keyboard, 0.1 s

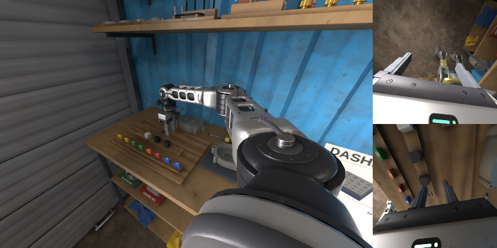R -81 408 587, 0 100 -1, 53 1 85, 39. L -413 152 -186, 0 100 0, 53 0 85, 110. Base. Head -58 32. Camera 506, 0 53 85, 100 0 0

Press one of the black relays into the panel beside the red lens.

R> a19 f4 w2
